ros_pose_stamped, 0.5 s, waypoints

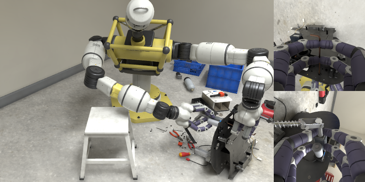R 600 530 343, -37 88 -30, -33 18 93, 12, tips 30 -15 234, 29 22 234, -29 26 234, -29 -33 234. L 744 717 380, -29 16 -94, 78 -53 -33, 0, tips 30 11 209, 29 -10 209, -29 -10 210, -29 12 210. Camera 1892 290 1221, -86 -15 -49, -18 98 2
right_pose: {position: {x: 0.5999, y: 0.5299, z: 0.3427}, orientation: {x: 0.252, y: -0.767, z: -0.589, w: 0.045}}
right_gripper: {position: 0.0115}
right_thumb: {thumb_x: 0.0296, thumb_y: -0.0154, thumb_z: 0.2340}
right_index: {index_x: 0.0295, index_y: 0.0217, index_z: 0.2339}
right_middle: {middle_x: -0.0295, middle_y: 0.0262, middle_z: 0.2343}
right_ring: {ring_x: -0.0295, ring_y: -0.0328, ring_z: 0.2342}
left_pose: {position: {x: 0.7441, y: 0.7175, z: 0.3803}, orientation: {x: -0.870, y: -0.463, z: 0.092, w: 0.141}}
left_gripper: {position: 0.0000}
left_thumb: {thumb_x: 0.0298, thumb_y: 0.0111, thumb_z: 0.2091}
left_index: {index_x: 0.0295, index_y: -0.0101, index_z: 0.2094}
left_middle: {middle_x: -0.0295, middle_y: -0.0099, middle_z: 0.2096}
left_ring: {ring_x: -0.0295, ring_y: 0.0119, ring_z: 0.2096}

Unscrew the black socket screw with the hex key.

right_pose: {position: {x: 0.5939, y: 0.5225, z: 0.3471}, orientation: {x: 0.256, y: -0.768, z: -0.586, w: 0.045}}
right_gripper: {position: 0.0003}
right_thumb: {thumb_x: 0.0294, thumb_y: 0.0052, thumb_z: 0.2247}
right_index: {index_x: 0.0305, index_y: -0.0226, index_z: 0.2075}
right_middle: {middle_x: -0.0305, middle_y: -0.0043, middle_z: 0.2221}
right_ring: {ring_x: -0.0305, ring_y: 0.0054, ring_z: 0.2190}
left_pose: {position: {x: 0.7395, y: 0.7075, z: 0.4469}, orientation: {x: -0.878, y: -0.467, z: 0.105, w: -0.010}}
left_thumb: {thumb_x: 0.0298, thumb_y: -0.0009, thumb_z: 0.2011}
left_index: {index_x: 0.0295, index_y: 0.0108, index_z: 0.1959}
left_middle: {middle_x: -0.0295, middle_y: 0.0116, middle_z: 0.1943}
left_ring: {ring_x: -0.0295, ring_y: -0.0121, ring_z: 0.1936}
